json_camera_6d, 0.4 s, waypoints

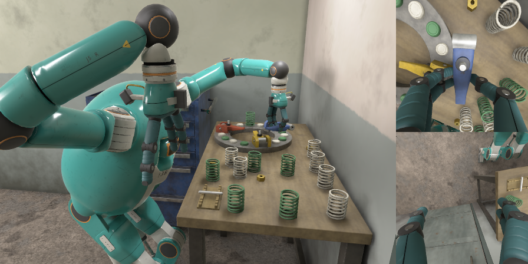R -63 51 547, 2 95 32, 30 -31 90, 126, tips 0 -75 146, 12 74 147, -12 74 147. L 334 -23 1209, 6 95 32, 36 28 -89, 24, tips 0 21 145, 12 -21 147, -12 -19 146. Base. Camera 1287, -2 -95 -31
{"right": {"position": [-0.063, 0.051, 0.547], "rotation": [-0.954, -0.076, 0.291, 0.300, -0.307, 0.903], "gripper": 0.126, "thumb": [0.000, -0.075, 0.146], "index": [0.012, 0.074, 0.147], "middle": [-0.012, 0.074, 0.147]}, "left": {"position": [0.334, -0.023, 1.209], "rotation": [0.930, -0.166, 0.327, 0.362, 0.277, -0.890], "gripper": 0.024, "thumb": [0.000, 0.021, 0.145], "index": [0.012, -0.021, 0.147], "middle": [-0.012, -0.019, 0.146]}, "base": [0.000, 0.000, 0.000]}

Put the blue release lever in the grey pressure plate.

{"right": {"position": [-0.063, 0.051, 0.547], "rotation": [-0.954, -0.077, 0.291, 0.300, -0.306, 0.903], "gripper": 0.126, "thumb": [0.000, -0.075, 0.146], "index": [0.012, 0.074, 0.147], "middle": [-0.012, 0.074, 0.147]}, "left": {"position": [0.339, -0.059, 1.354], "rotation": [0.861, -0.222, 0.457, 0.504, 0.261, -0.823], "gripper": 0.010, "thumb": [0.000, -0.010, 0.128], "index": [0.012, 0.007, 0.134], "middle": [-0.012, 0.006, 0.135]}, "base": [0.000, 0.000, 0.000]}
